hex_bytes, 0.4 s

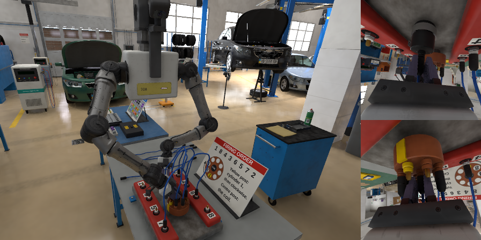R 3 693 740, 64 77 8, -13 0 99, 16. L -61 701 895, 0 77 -64, 100 0 0, 17. Base. Camera 849, 1 37 93, 100 -4 0

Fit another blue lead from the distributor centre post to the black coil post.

8077FB7FA800800800AAB7F38017FB800800800A9F800800800
